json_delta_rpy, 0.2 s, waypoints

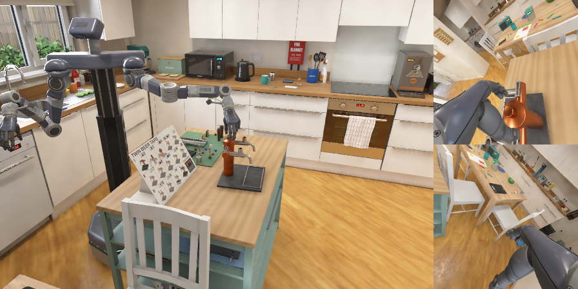R 330 -404 256, 0 0 -100, 100 0 0, 96, tips 15 -12 123, 21 106 124, 4 106 125, -13 107 122, -28 104 102. L 465 687 259, 0 0 -100, -99 -10 0, 76, tips 15 -1 124, 24 -92 126, 6 -92 125, -10 -41 66, -21 -39 59. Base. Camera 1889 331 877, -89 18 -42, 20 98 0

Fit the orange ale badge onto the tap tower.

{"right": {"position": {"x": 0.1, "y": -0.8, "z": -0.4}, "rotation": {"roll": 0.1, "pitch": -0.1, "yaw": 0.0}}, "left": {"position": {"x": -5.3, "y": -0.7, "z": 21.8}, "rotation": {"roll": -0.3, "pitch": 0.1, "yaw": 0.2}, "grip": 0.59, "thumb": {"thumb_x": 0.0, "thumb_y": -12.0, "thumb_z": 0.0}, "index": {"index_x": 0.0, "index_y": 11.0, "index_z": 0.0}, "middle": {"middle_x": 0.0, "middle_y": 12.0, "middle_z": 0.0}, "little": {"little_x": -0.6, "little_y": 0.0, "little_z": -0.5}}, "base": {"forward": 0.4, "left": -0.1, "turn_left": 0.0}}
